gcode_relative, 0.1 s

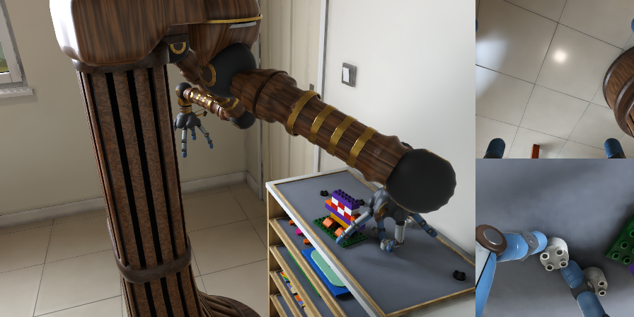R 535 -334 31, 0 0 -100, 33 94 0, 30, tips 0 -26 179, 145 0 158, 0 24 179, -143 0 160. L 250 730 15, 0 0 -100, 86 -50 0, 195, tips 0 110 179, 110 0 179, 0 -110 179, -110 0 179. Base. Camera -238 -1031 767, 36 83 -42, 91 -41 -4

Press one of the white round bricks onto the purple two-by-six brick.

T1 G91 G1 X-0.2 Y0.0 Z1.2 A0.0 B0.0 C0.0 S14.1
T1 M100 (thumb) 0.0 1.0 0.4
T1 M100 (ring) 2.3 0.0 1.4
